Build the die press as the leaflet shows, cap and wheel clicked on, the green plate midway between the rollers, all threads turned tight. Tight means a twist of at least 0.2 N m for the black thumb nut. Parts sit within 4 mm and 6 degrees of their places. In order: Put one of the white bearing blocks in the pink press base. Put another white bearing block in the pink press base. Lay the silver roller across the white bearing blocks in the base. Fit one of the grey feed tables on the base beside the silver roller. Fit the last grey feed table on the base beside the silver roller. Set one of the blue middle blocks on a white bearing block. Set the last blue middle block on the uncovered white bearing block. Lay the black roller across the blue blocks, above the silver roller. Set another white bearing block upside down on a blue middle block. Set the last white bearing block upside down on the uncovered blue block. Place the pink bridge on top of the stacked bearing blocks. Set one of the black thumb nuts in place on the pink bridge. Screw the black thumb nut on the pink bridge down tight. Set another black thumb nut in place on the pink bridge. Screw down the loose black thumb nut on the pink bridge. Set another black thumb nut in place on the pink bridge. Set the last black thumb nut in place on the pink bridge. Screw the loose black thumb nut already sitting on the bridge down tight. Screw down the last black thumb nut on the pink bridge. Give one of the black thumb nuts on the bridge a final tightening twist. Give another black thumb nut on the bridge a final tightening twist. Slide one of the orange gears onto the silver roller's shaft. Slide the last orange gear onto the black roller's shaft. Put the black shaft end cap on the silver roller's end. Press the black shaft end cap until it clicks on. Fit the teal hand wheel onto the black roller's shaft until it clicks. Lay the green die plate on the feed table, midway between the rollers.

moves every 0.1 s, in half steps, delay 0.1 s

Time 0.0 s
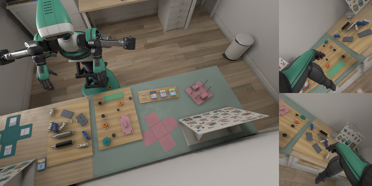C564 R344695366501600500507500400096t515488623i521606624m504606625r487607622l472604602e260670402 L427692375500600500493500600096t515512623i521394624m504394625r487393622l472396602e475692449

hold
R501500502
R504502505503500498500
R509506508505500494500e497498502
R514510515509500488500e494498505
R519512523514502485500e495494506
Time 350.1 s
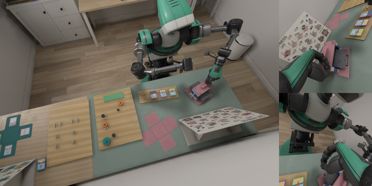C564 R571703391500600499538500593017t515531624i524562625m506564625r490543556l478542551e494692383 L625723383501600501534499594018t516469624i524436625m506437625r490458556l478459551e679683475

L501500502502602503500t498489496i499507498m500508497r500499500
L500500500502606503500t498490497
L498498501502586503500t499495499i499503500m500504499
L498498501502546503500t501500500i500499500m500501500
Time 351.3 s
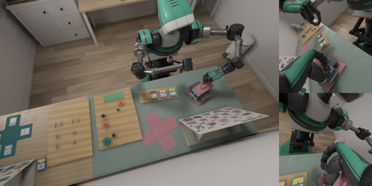C564 R571703391500600500538500593017t515531624i524562625m506564625r490543556l478542551e494692383 L626723383500600500599500516026t514473624i524432625m506432626r490458557l478458551e676682461

L502500499500430500500r500501503l500501504
L503498500500400500500r500501506
L501496502499396498500l501502504
L498496501497398500500r500501505
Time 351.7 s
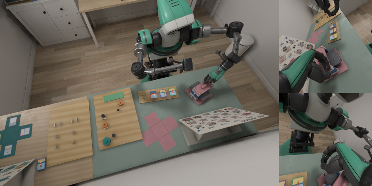C564 R571703391500600500538500593017t515531624i524562625m506564625r490543556l478542551e494692383 L626723383501600501577499564028t514475624i524432625m506432626r490460563l478460556e679684469

L499498498498398501500r500500502l501501503e500488527
L499498498498398501500
L499498498499396498500
L499498498499392498500
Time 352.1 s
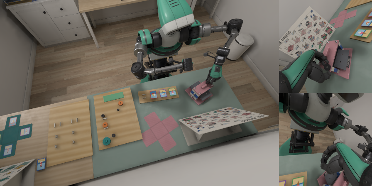C564 R571703391500600500538500593017t515531624i524562625m506564625r490543556l478542551e494692383 L626723383499600501513499599028t514475624i524432625m506432626r490460566l479461559e679682475

L499498498500390500500e470442435
L499498498500388500500
L499500498499386498500e443434410
L497500500500386497500
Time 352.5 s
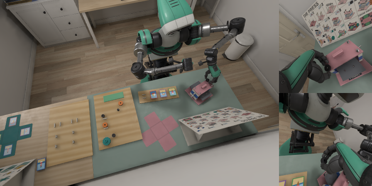C564 R571703391500600499538500593017t515531624i524562625m506564625r490543556l478542551e494692383 L626723382498600500437499577028t514475624i524432625m506432626r490460566l479461559e674672463

Rt501517495i499493498 L498500501502388499500
L498502501503388500500e428462424
L498502501503388500500e422458436
L498498501502386499500t501498500i500503500m500504499e424462447
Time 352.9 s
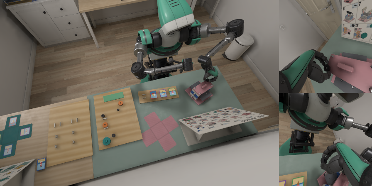C564 R571703391500600499538500593017t515532624i524563625m506564625r490543556l478542551e494692383 L626723382499600499400499505028t514475624i524432625m506432626r490460566l479461559e660662446

L498498501502388499500t501496500i500505500m500505499e429470455
Rt501517494i498492498m500491496 L499498498500396500500m500505500e448484466
L500498500500440500500t500496500
Rt501518494m500490496 L501500502500494500500t500496499i499502499m500503499
